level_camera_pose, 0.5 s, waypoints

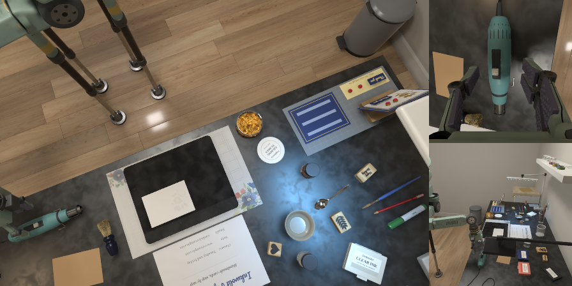R -545 792 -29, -4 96 -28, -37 24 90, 66. Base. Camera 886, -1 97 24, 100 1 0
R364698243496596472463524590066 B500500500

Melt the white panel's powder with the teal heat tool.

R364708240496596472463524590066
